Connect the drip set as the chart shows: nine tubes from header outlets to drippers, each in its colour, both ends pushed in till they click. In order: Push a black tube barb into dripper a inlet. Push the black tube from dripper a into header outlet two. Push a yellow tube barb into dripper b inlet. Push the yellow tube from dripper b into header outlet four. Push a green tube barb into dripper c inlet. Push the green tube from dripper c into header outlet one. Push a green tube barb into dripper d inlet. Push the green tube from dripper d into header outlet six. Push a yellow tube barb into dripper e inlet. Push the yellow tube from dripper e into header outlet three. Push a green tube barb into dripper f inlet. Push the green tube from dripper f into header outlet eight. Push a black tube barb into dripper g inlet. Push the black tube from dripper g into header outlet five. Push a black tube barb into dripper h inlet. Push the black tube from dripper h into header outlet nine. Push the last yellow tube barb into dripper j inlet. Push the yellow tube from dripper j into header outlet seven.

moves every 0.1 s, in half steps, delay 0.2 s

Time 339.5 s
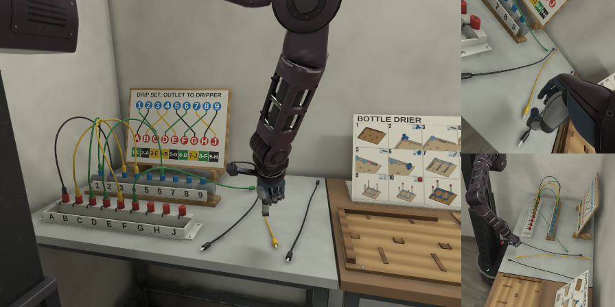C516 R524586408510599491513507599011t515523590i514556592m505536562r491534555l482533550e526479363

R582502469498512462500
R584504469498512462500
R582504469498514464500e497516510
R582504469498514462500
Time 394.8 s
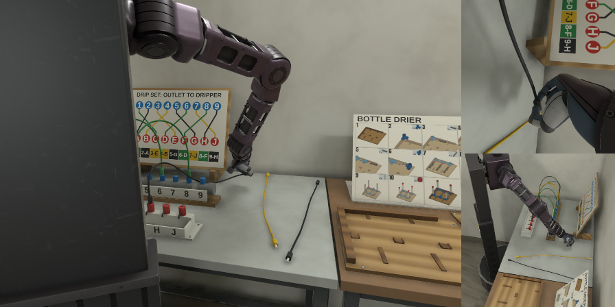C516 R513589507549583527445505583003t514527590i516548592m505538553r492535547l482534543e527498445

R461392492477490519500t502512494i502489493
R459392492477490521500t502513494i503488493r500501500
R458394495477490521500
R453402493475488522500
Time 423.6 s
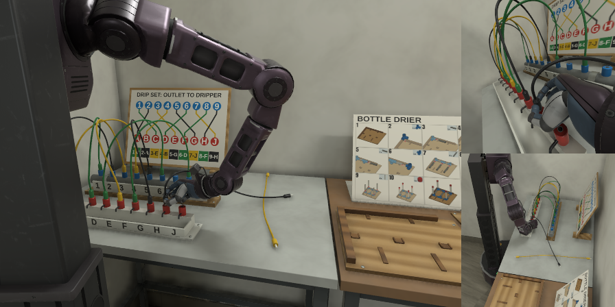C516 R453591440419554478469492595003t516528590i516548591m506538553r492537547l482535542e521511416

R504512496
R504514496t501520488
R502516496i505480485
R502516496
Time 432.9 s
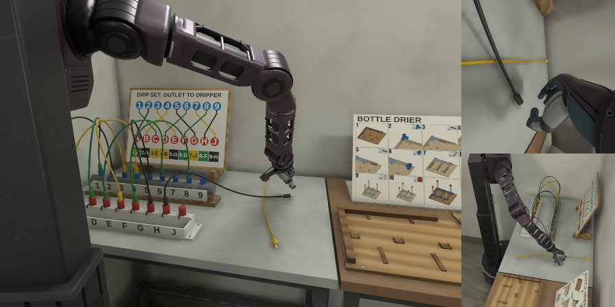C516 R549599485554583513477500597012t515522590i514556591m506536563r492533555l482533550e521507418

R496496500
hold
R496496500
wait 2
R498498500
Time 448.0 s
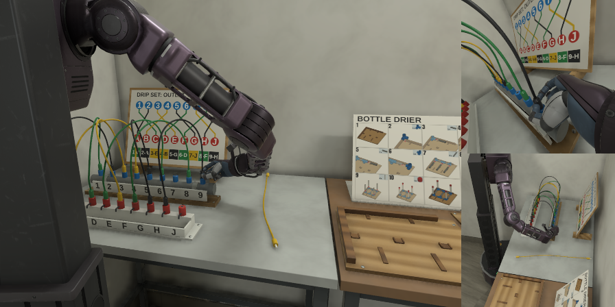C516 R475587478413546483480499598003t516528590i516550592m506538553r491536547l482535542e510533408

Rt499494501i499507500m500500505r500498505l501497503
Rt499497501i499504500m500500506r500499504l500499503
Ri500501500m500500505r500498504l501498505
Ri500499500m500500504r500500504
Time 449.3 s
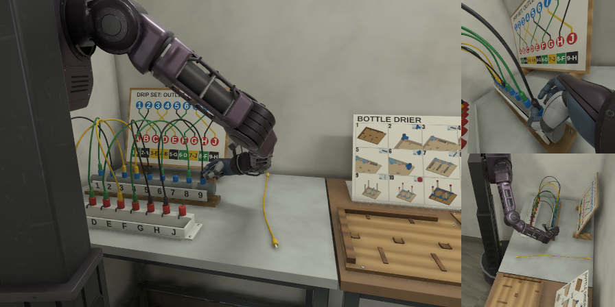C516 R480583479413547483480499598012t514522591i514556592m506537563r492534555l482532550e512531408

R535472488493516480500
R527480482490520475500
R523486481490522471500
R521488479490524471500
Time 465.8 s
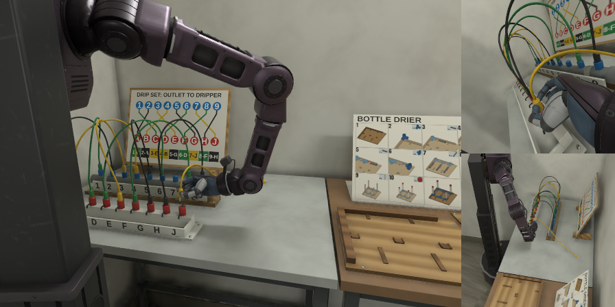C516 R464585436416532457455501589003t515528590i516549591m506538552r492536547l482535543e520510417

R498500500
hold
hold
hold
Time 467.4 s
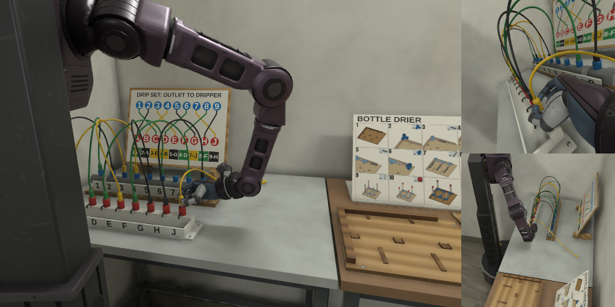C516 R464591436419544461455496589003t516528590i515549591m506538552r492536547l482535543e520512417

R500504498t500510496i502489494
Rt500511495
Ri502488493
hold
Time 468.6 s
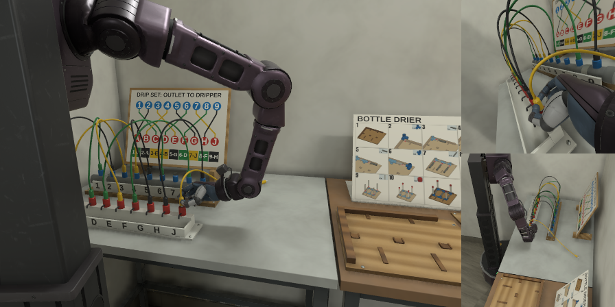C516 R464591436419544461455496589002t516529590i516549591m506538553r492536547l482535543e520512417

R504514496
R504514496
R504516498
R502514498
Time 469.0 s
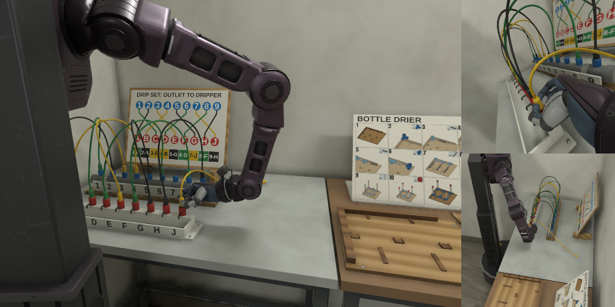C516 R464592436419544461455496589001t516530589i516549591m506538553r492536547l482535543e519513417

R502512498
R500512500t501518489i504481487
hold
hold
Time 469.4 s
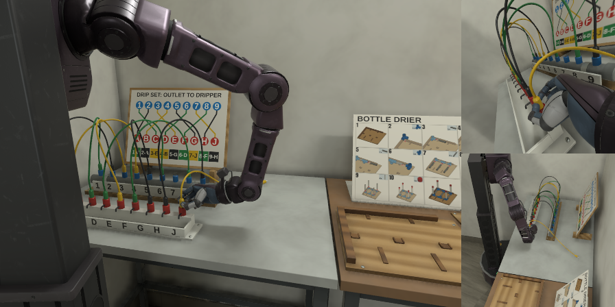C516 R464593436419544461455495589001t517530589i516549591m506538553r492536547l482535543e519514418

hold
hold
hold
hold
R500504500
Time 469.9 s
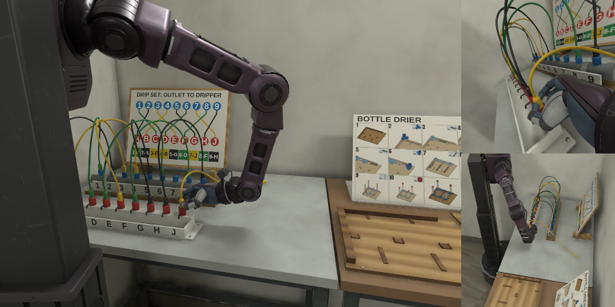C516 R464593436419544461455495589001t517530589i516549591m506538553r492536547l482535543e519514418

R498498500
R496496500
hold
hold
Rt501514492i504484490m500500499l500501500
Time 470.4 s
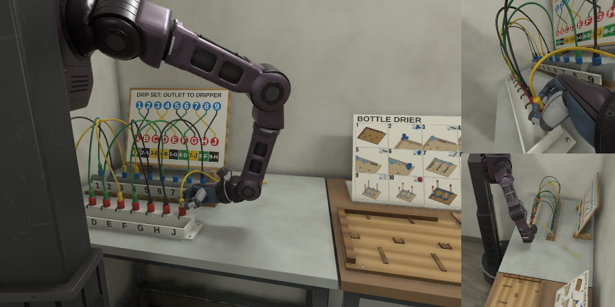C516 R464592436419544461455496589001t516530589i515549591m506538553r492536547l482535543e519513417

R498500500t500509495i502490494
Rt500503499i501496499l500500499
Rt500499500i500501500m500500501l500499500
Rt500497500i499503500m500500501
Rt500495500i499505499
Rt499493502i499506500m500499504r500498502l500500502
Rt499496501m500499506r500497503l500499503
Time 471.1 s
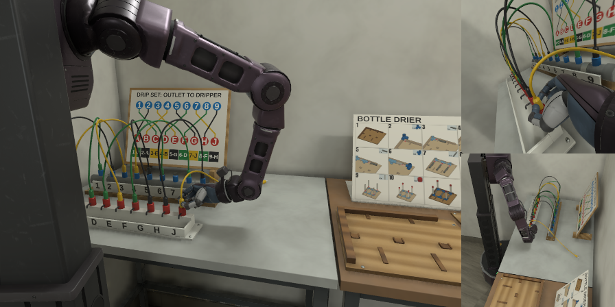C516 R464593436419544461455496589006t516526589i515552591m506538553r492536547l482534543e519513417

Rm500499506r500499505l501499505
Rt499500500m500500505r500500504l500500503
Rr500500503l500500501
Rm500500502r500499502l500500501
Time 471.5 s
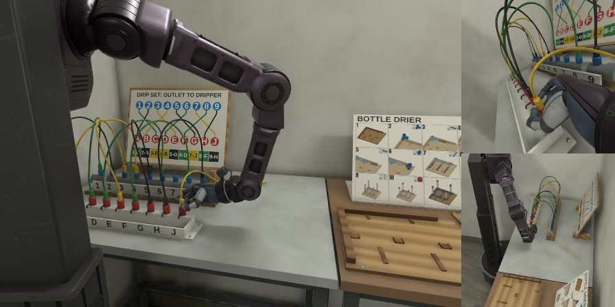C516 R464593436419544461455496589012t515522590i514557592m506536560r492534552l482534547e519513417

Rr500500502
Rm500500501r500500502l501499503
Rl500500501
Rl500500501e501506490
Rl500500501e505508476
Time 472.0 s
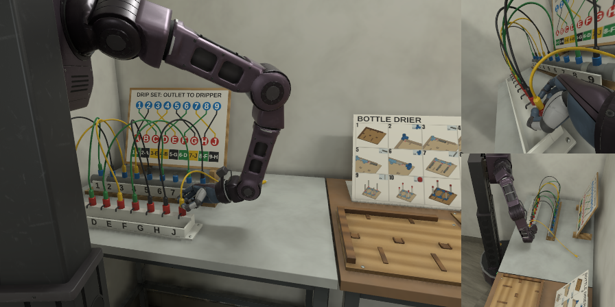C516 R464593436419544461455496589012t514522590i514557592m506536562r492534555l482533549e519513417

Re504512470
Re504512466
Re502512466
Re500512468
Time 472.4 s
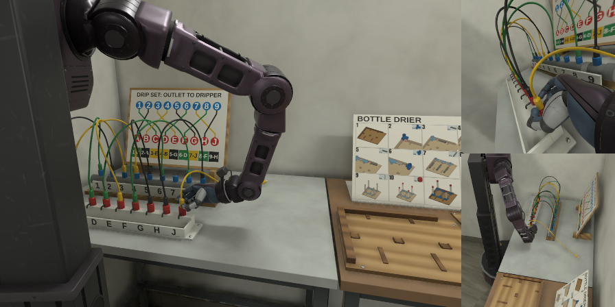C516 R464593436419544461455496589012t514522590i514557592m506536562r492534555l482533550e520515411

R498500500e500510470
Re498514470
Re496518468
Re496516468
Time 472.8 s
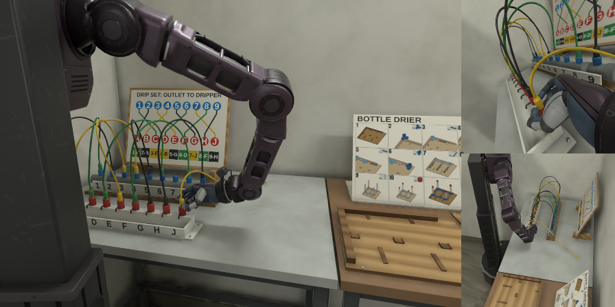C516 R464593436419544461455496589012t514522590i514557592m506536562r492534555l482533550e520518405

Re494518468
Re492518468
Re490520467
Re488524467
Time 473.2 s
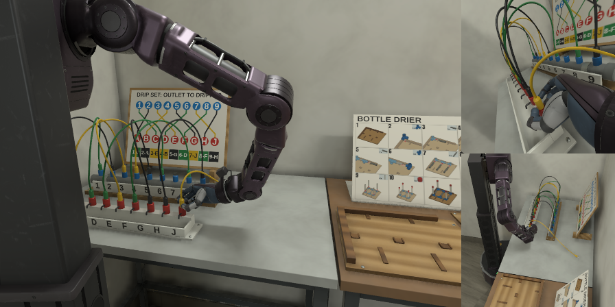C516 R464593436419544461455496589012t514522590i514557592m506536562r492534555l482533550e519521398

Re486524465
Re482528465
Re478532463
R496500502e474534464
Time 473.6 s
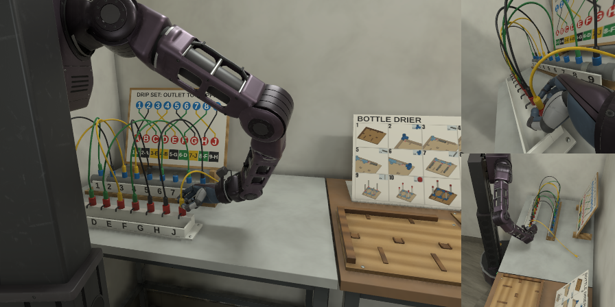C516 R464593436419544461455496589012t514522590i514557592m506536562r492534555l482533550e516526391

Re470536466
Re464538466
R500498500e462538468
R514488501e481518481
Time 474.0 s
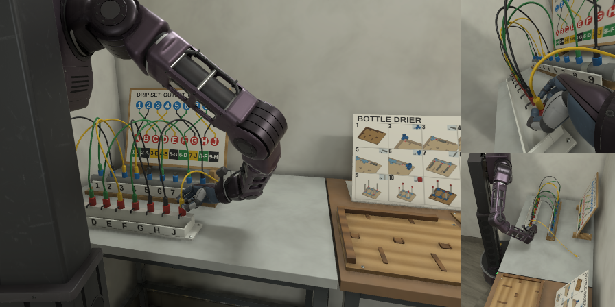C516 R464593436419544461455496589012t514522590i514557592m506536562r492534555l482533550e510533383

R532478504e504494496
R548470497502498498500e516480495
R553468489e517474487
R551472489504500492500
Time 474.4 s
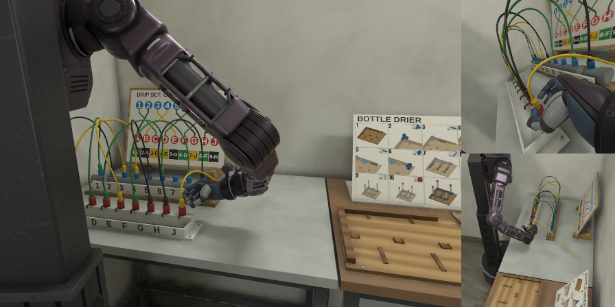C516 R472588436420545461455496589012t514522590i514557592m506536562r492534555l482533550e509533380

R550476497505502484500
R547486511509502475500
R544492525512502471500
R540496536514504467500
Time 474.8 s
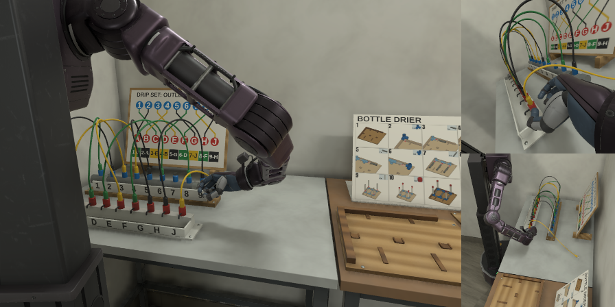C516 R483584436426557465455498590012t514522590i514557592m506536562r492534555l482533550e514526378

R538498540514504465500
R538500538512504465500
R538498540512504463500
R538498540514504463500
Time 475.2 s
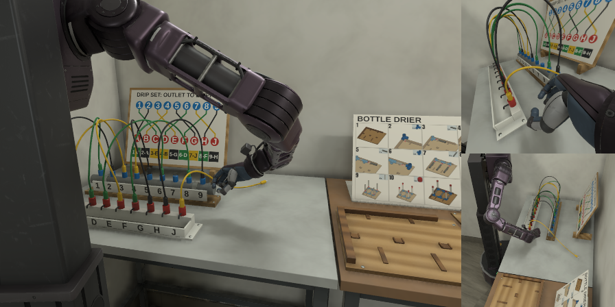C516 R492585444442576473458500591012t514522590i514557592m506536562r492534555l482533550e518520380

R538500538514504463500e510482507
R538500538514504465500
R538500538514504465500
R538500540514504463500
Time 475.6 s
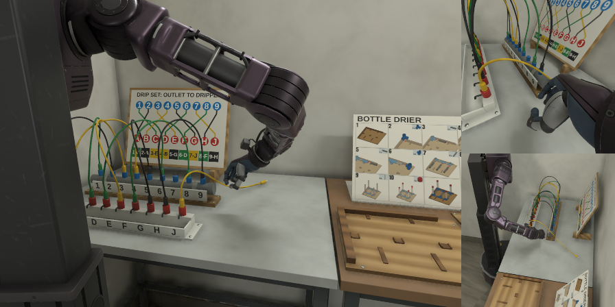C516 R501585452463591482460502592012t514522590i514557592m506536562r492534555l482533550e520515382

R538500538514502463500
R538500538514502463500
R536500538514504465500
R536500538514504465500
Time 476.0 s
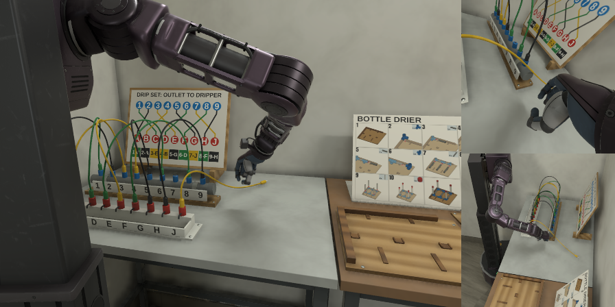C516 R511586461487599492463503593012t514522590i514557592m506536562r492534555l482533550e523510385

R536502538514504463500
R536502538514504463500e499508512
R536502538514502465500e486540497
R538502538514504465500e475562491
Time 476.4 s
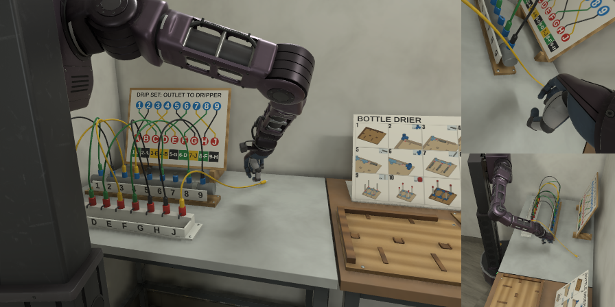C516 R520586469513599502466503594012t514522590i514557592m506536562r492534555l482533550e525507390

R538502538514504463500e470570494
R538502538514504463500e462576496
R538504540514504463500e456578503
R540504540514504463500e452576509
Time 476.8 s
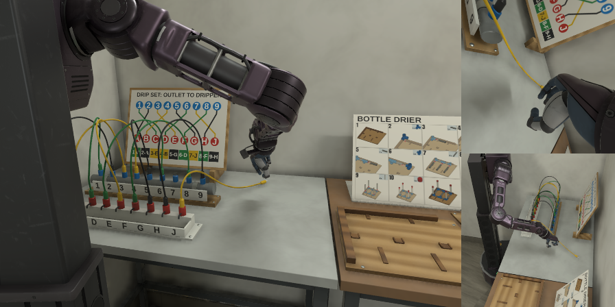C516 R528586476534594510468502595012t514522590i514557592m506536562r492534555l482533550e519521388

R536506536514504463500e453570513
R523504523509502475500e465548510
Re482522505
hold
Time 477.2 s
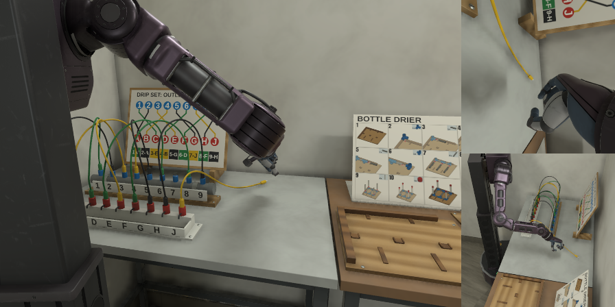C516 R536587484554582516471500596012t514522590i514557592m506536562r492534555l482533550e510534391

hold
hold
R498500500
B499498503
B496491511
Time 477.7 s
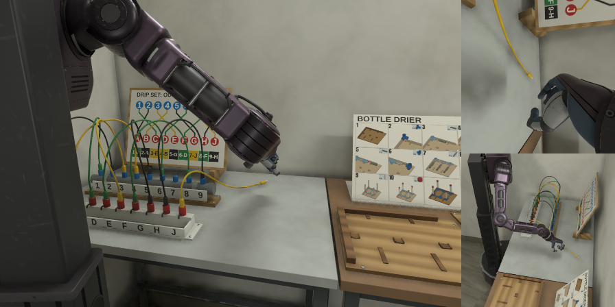C516 R536587483555582516471500596012t514522590i514557592m506536562r492534555l482533550e510535391

B491481524
B485470537
B481460549
B478451559
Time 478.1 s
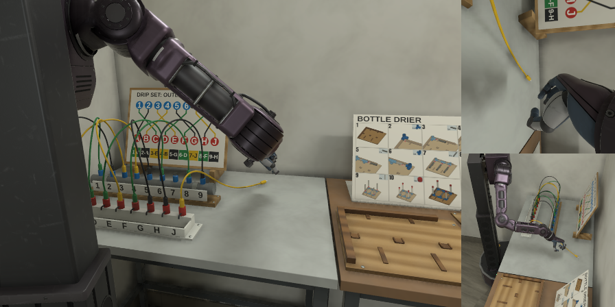C516 R536587488554582519465501594012t514522590i514557592m506536562r492534555l482533550e516535394

B476447565
B474443571
B475442571
B475443570
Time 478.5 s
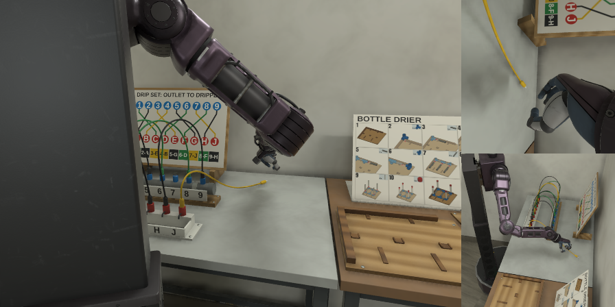C516 R536587500549582529448500586012t514522590i514557592m506536562r492534555l482533550e533535404

B477447565
B479453559
B482461548
B486471537
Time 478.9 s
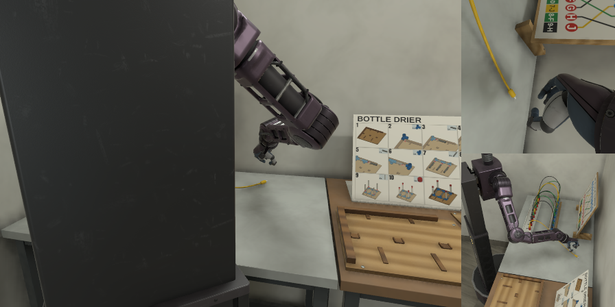C516 R533587514542582539432500573012t514522590i514557592m506536562r492534555l482533550e548535418

B491481524
hold
hold
hold
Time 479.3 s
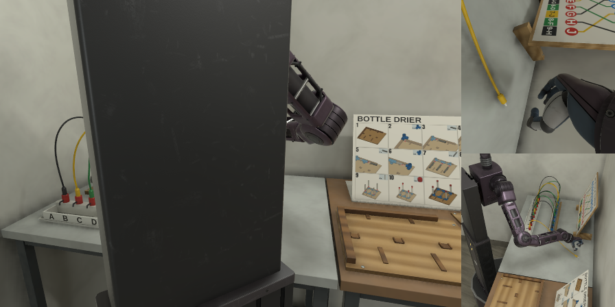C516 R531587518539582541427500569012t514522590i514557592m506536562r492534555l482533550e554535424

hold
hold
hold
hold
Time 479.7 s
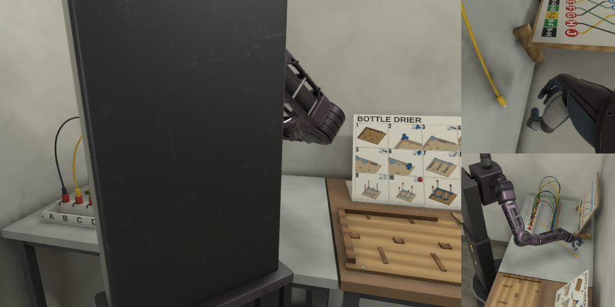C516 R531587518540582541428501569012t514522590i514557592m506536562r492534555l482533550e553535424

hold
hold
hold
R492498498500496502500
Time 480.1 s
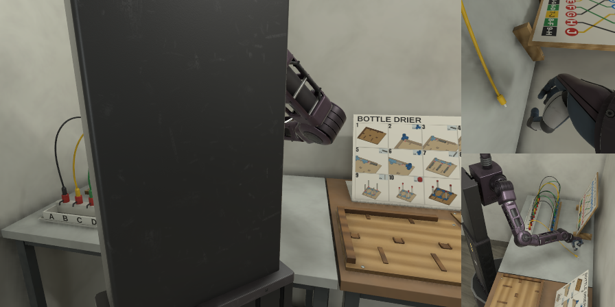C516 R531587518540582541428500569012t514522590i514557592m506536562r492534555l482533550e553535424

R484496499500492504500
R478492499502486506500e504494502
R472488500502484508500e506492502
R466484498505480512500e508488504
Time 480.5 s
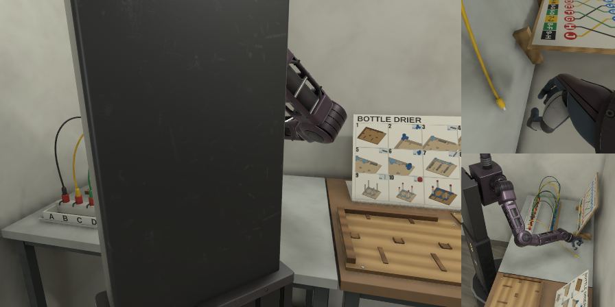C516 R527586518534583544423498564012t514522590i514557592m506536562r492534555l482533550e554534425

R462478498507478514500e512484505
R460472500509476515500e512484505
R458466501511476517500e512482507
R458460503513478519500e515478509
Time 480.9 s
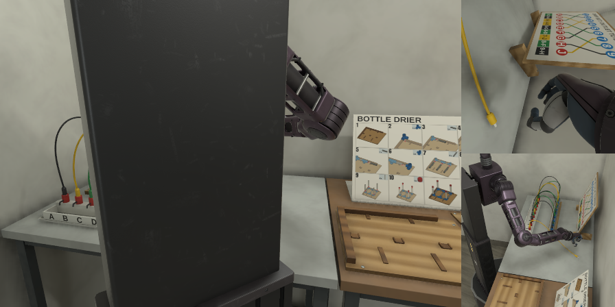C516 R519581518518583553415486550012t514522590i514557592m506536562r492534555l482533550e556532425

R460456504517482519500e515476509
R466452508519486519500e515474509
R473448510521492519500e515474509
R481446513521496517500e515474509
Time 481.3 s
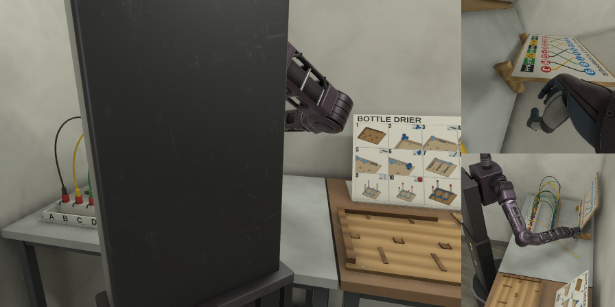C516 R512573520502578563412471538012t514522590i514557592m506536562r492534555l482533550e559527427

R491448517519502515500e513474509
R501454518517510511500e511476509
R511462519512514507500e508480506
R519472517508518504500e508480506
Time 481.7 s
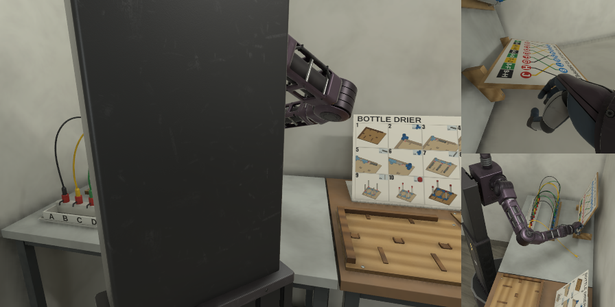C516 R511563524496568573416458535012t514522590i514557592m506536562r492534555l482533550e562521429

R525482517504522500500e506480508
R533494512498524494500e508478507
R537504508491524489500e507476512
R536514502487522487500e507476510
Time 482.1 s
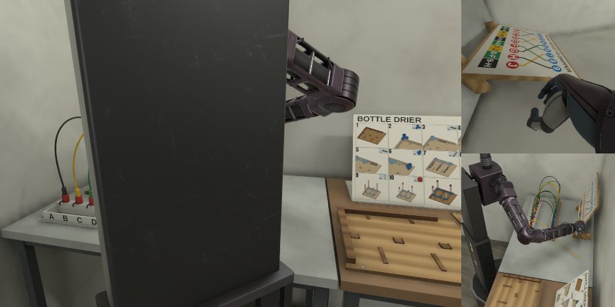C516 R518559528508567574423457547012t514522590i514557592m506536562r492534555l482533550e564516431

R534520494483520485500e505478510
R531526486479518483500e505478510
R527528480477514481500e504480508
R525528478475510483500e502484508
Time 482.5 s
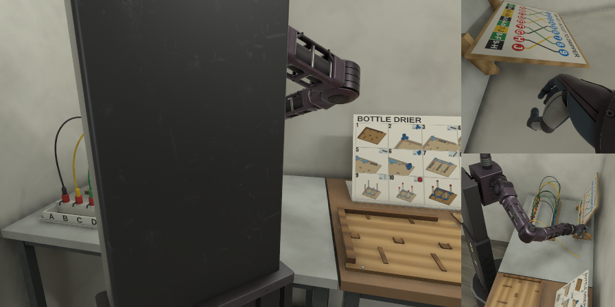C516 R525563526524573565426470560012t514522590i514557592m506536562r492534555l482533550e565511433

R521526477475508485500e502482508
R517522475477506487500e502482508
R511520477479502489500e502482508
R507516480483500491500e502488504
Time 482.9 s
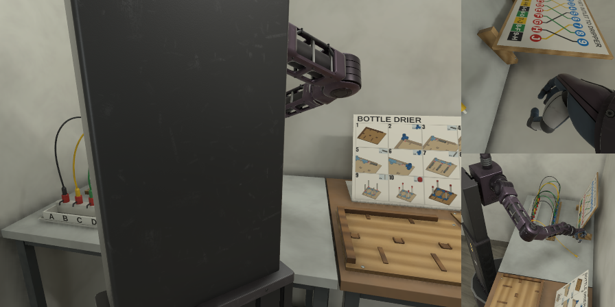C516 R530570521536580548428491568012t514522590i514557592m506536562r492534555l482533550e565508434

R505510486488500493500e500492504
R501506490492502496500
hold
R498500496
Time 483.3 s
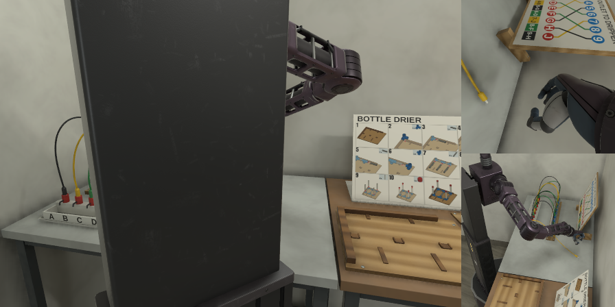C516 R532572518539582542428500569012t514522590i514557592m506536562r492534555l482533550e566506435

hold
hold
R500532500
R500566500500498498500
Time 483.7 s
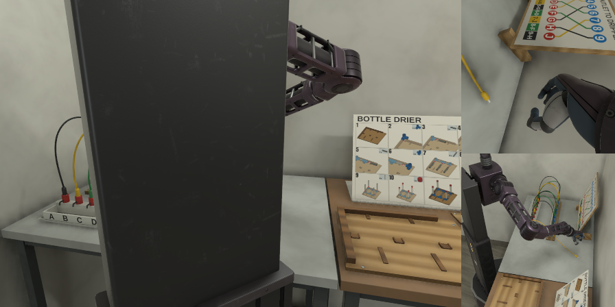C516 R532572518539582541428500569012t514522590i514557592m506536562r492534555l482533550e566506435

R498584500
R496582500
R496574500
R496562498
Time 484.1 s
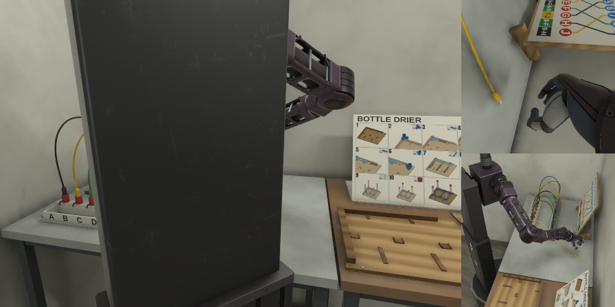C516 R532587518540582541427500569012t514522590i514557592m506536562r492534555l482533550e561519433

R498542498
R500524498
R500510498
R500506498
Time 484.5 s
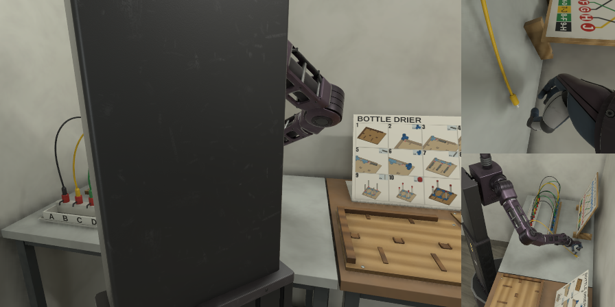C516 R532597518540582542427500569012t514522590i514557592m506536562r492534555l482533550e556526432

hold
hold
hold
hold
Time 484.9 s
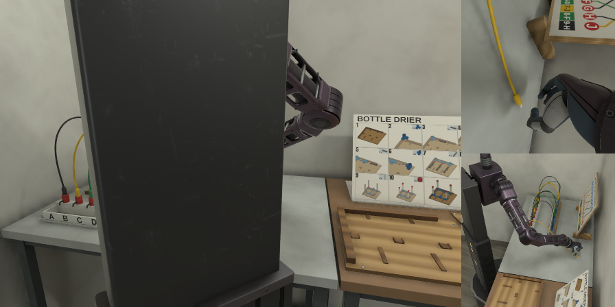C516 R532598518540582542427500569012t514522590i514557592m506536562r492534555l482533550e556527432

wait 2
R492528496509504491500
R488556493515508485500
R489556491511508489500
R496536494
R498520498502500498500
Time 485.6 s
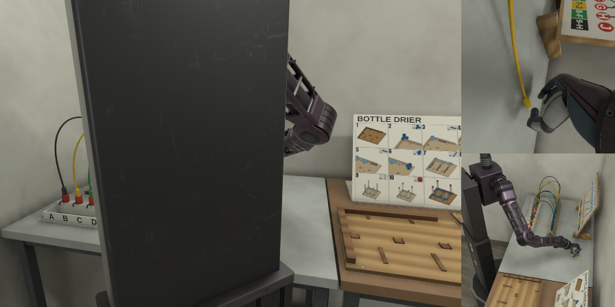C516 R531606517546576545430500571012t514522590i514557592m506536562r492534555l482533550e548539427

R500512498
hold
Ri500499500
R498500500
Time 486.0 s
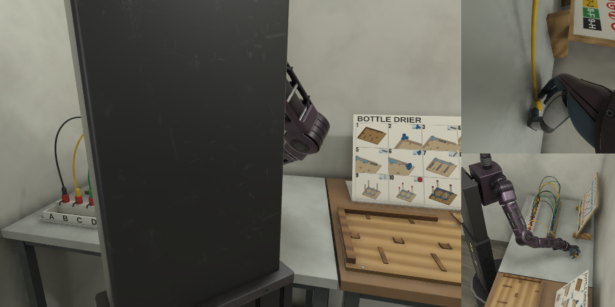C516 R531609517547575546430500571012t514522590i514557592m506536562r492534555l482533550e545541427

hold
Rt500505500i500495500
hold
Ri501495500
Ri501495500
Ri500495500
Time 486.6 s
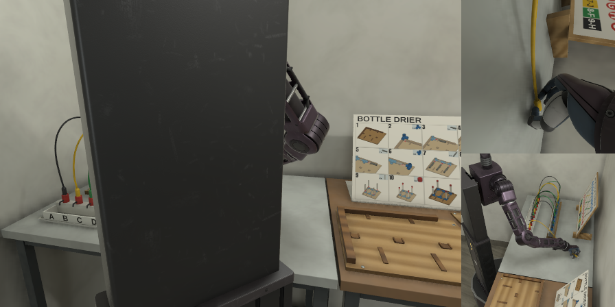C516 R531609517547575546430500571006t514526590i515553592m506536562r492534555l482533550e545541427

Rt500501500i500495500
Rt501500499i501497498
Rt501506496i501493495m500500498r500501498l500500498
Rt501511494i502489493m500500497r500500497l501500498
